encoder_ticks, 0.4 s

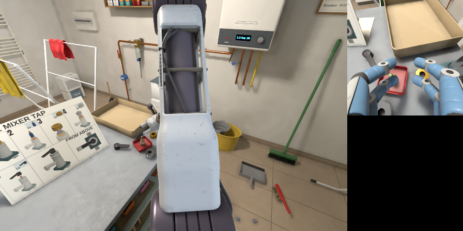R joints 59 38 127 120 38 -72, 621 -405 116, 71 -16 -69, -22 -97 -1, 31, tips 19 -23 146, 18 24 146, -18 21 146, -18 -21 146. Torso joints 513. Camera 194 112 643, 38 -73 -57, -89 -46 0
2719,2482,3496,3419,2475,1230,31,19,-23,146,18,24,146,-18,21,146,-18,-21,146,513

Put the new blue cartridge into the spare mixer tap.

2792,2500,3452,3384,2412,1283,28,19,-22,147,18,22,146,-18,22,147,-18,-22,147,513
